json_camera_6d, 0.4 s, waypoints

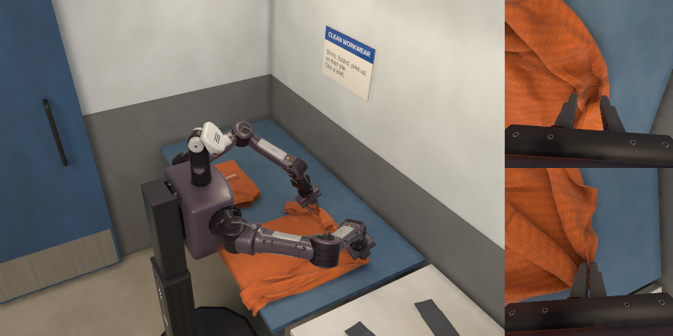R 473 366 1855, 36 49 79, 81 -59 0, 3. L 293 189 2090, 37 63 68, 81 -58 10, 33. Base. Camera 2237, -1 -81 -58
{"right": {"position": [0.473, 0.366, 1.855], "rotation": [-0.463, -0.645, 0.608, 0.811, -0.585, -0.003], "gripper": 0.003}, "left": {"position": [0.293, 0.189, 2.090], "rotation": [-0.463, -0.512, 0.724, 0.805, -0.584, 0.103], "gripper": 0.033}, "base": [0.000, 0.000, 0.000]}

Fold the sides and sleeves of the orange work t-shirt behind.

{"right": {"position": [0.473, 0.366, 1.855], "rotation": [-0.463, -0.645, 0.608, 0.810, -0.586, -0.004], "gripper": 0.001}, "left": {"position": [0.289, 0.196, 2.089], "rotation": [-0.463, -0.510, 0.724, 0.859, -0.460, 0.225], "gripper": 0.022}, "base": [0.000, 0.000, 0.000]}
